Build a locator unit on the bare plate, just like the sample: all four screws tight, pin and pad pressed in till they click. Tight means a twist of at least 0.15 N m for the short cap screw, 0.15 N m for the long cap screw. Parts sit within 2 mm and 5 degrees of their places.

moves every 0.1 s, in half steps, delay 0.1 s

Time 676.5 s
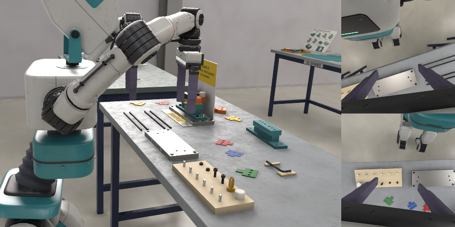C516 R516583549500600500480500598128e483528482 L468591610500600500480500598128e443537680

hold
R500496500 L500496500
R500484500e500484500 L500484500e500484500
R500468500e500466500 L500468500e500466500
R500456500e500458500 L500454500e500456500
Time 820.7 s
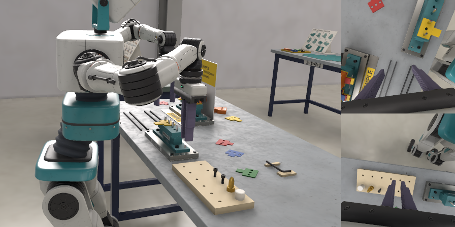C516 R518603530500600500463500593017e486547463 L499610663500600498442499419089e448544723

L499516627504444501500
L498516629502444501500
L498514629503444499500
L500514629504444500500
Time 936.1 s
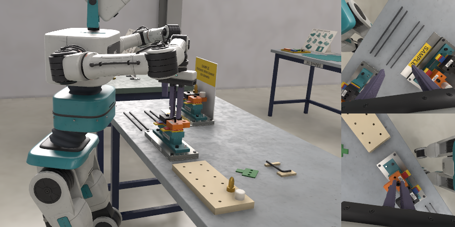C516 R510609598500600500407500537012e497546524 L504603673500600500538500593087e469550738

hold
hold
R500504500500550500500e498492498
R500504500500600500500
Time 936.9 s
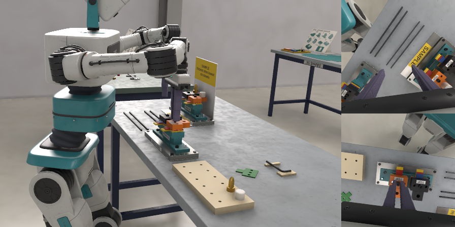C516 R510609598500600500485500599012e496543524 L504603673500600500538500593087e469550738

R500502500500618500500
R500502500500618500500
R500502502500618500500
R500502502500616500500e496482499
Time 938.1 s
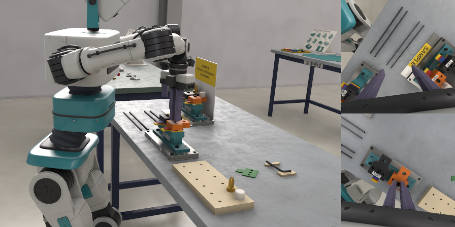C516 R510609598500600500556500417012e494532525 L504603673500600500538500593087e469550738

R502500502500616498500e493474505
R502500502500616500500
R502500502500616500500
R502500502500616498500
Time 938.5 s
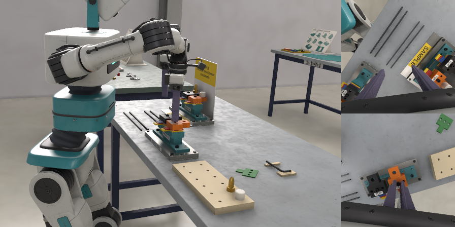C516 R510609598500600500470500405012e492527526 L504603673500600500538500593087e469550738

R502500500500616498500e488468510
R502500500500616500500
R502500500500610500500
R502500500500598500510
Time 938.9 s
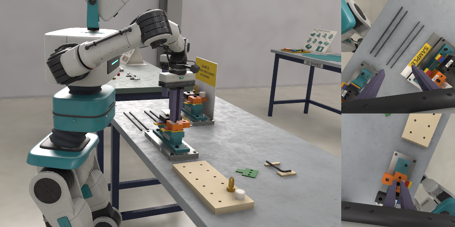C516 R510609598500600500407500462012e490521528 L504603673500600500538500593087e469550738

R502500500500564500506
R502500500500530500500
R502500500500510500500
hold
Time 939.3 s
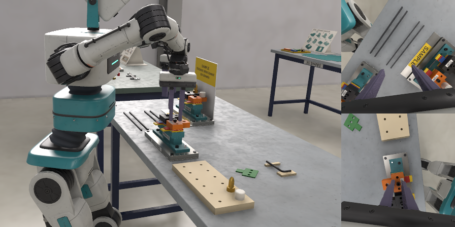C516 R510609598500600500400500493019e489519529 L504603673500600500538500593087e469550738

hold
hold
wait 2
R500500500500450500500
R500500500500400500500
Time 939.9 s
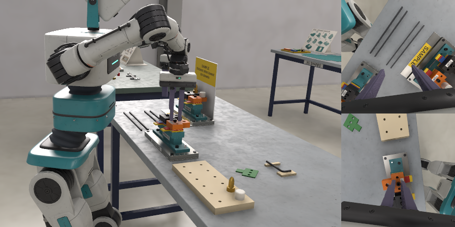C516 R510609598500600500403500477018e490520529 L504603673500600500538500593087e469550738

R500500500500386500500
R500500500500386498500
R500500500500384498500
R500502500500384500500e507520495
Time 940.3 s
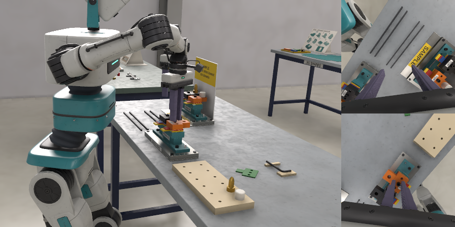C516 R510609598500600500457500410018e492526526 L504603673500600500538500593087e469550738

R500502502500384500500
R500500500500384500500
R500500500500384500500
R500500500500384500500
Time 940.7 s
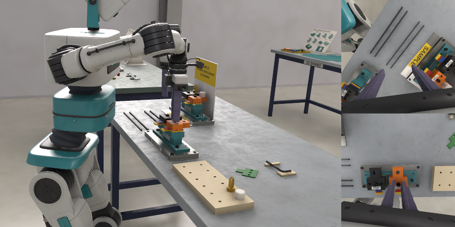C516 R510609598500600500543500410018e493531525 L504603673500600500538500593087e469550738

R500500500500384500500
R500500500500384500500e504514499
R500502500500384500500
R500502500500384500500
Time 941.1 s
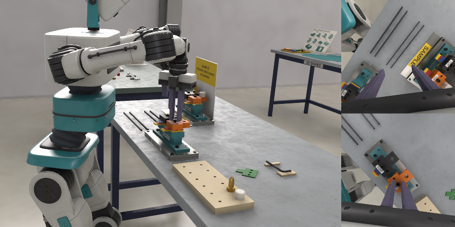C516 R510609598500600500597500478018e495535524 L504603673500600500538500593087e469550738

R500500500500384500500
R500500500500384500500
R500500500500384500500
R500500500500384500500e502508502
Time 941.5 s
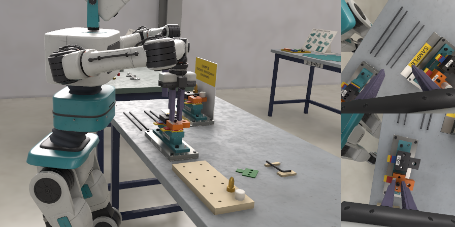C516 R510610598500600500578500562018e495540524 L504603673500600500538500593087e469550738

R500500500498384500500
R500500500498384500500
R500500500500384500500
R500500500500384500500
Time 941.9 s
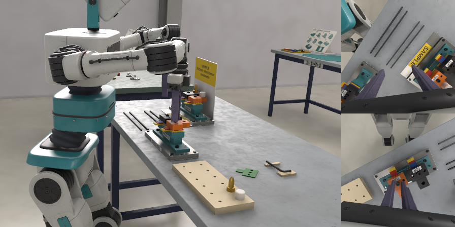C516 R510609598500600500500500600018e496543524 L504603673500600500538500593087e469550738

R500500500500384500500
R498500502500386500500e502506502
R500500500500390500500
R500500498500402500482
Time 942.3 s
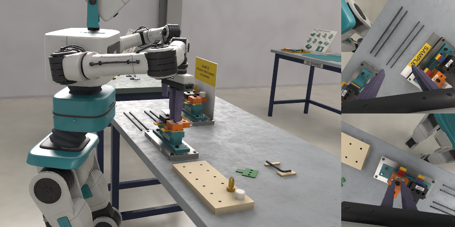C516 R510609598500600500423500564018e496545524 L504603673500600500538500593087e469550738

R500502498498436500500
R500500500498470500500
R500500502500490500500
hold
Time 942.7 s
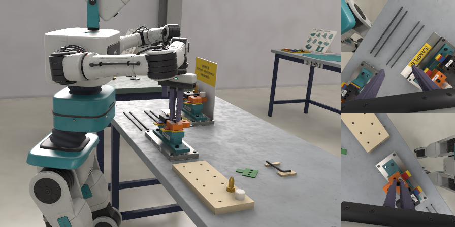C516 R510610598500600499407500537011e497546524 L504603673500600500538500593087e469550738

hold
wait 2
R500500502500548500500
R500500502500598498500
R500500502502614498500e497488495
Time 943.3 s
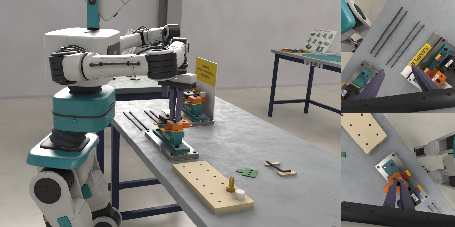C516 R510610598500600499420500560011e497545524 L504603673500600500538500593087e469550738

R500500502502616500500
R500500502502618500500
R500500502500616500500e498486500
R500500502502616500500
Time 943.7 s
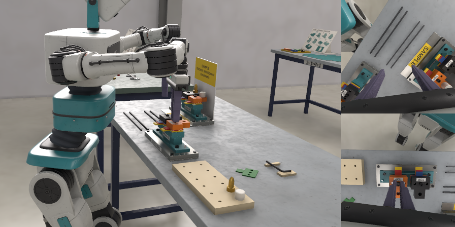C516 R510610598500600500497500600011e496542524 L504603673500600500538500593087e469550738

R502500502502616500500
R502500502502616500500e496480501
R502500502500616500500
R502500502500616498500
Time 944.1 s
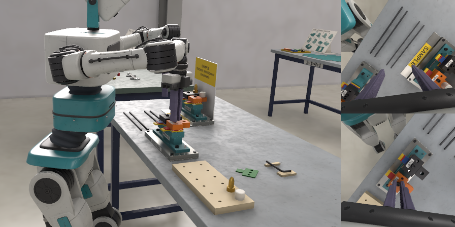C516 R510610598500600500576501565011e495539524 L504603673500600500538500593087e469550738

R502500502502616498500
R502500502502616498500
R502500502500616498500
R502500502500616498500e495478503
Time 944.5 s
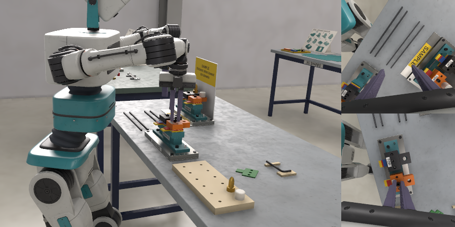C516 R510610598500600500598500481011e495536525 L504603673500600500538500593087e469550738

R502500502502616498500
R502500502502616498500
R502500502502616500500
R502500502500616500500e493474507
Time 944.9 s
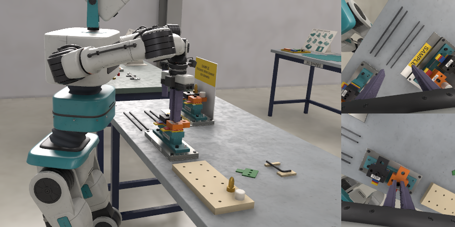C516 R510610598500600500547500411011e494532525 L504603673500600500538500593087e469550738

R502500502500616498500
R502500502500616498500
R502500502500616500500
R502500502500616500500
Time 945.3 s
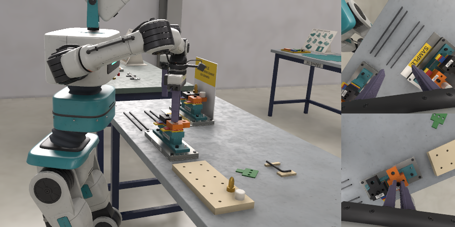C516 R510610598500600500460500408011e492526527 L504603673500600500538500593087e469550738

R502500502500616498500
R502500502500610498500e486466510
R502500502502598500510
R502500502502564500506
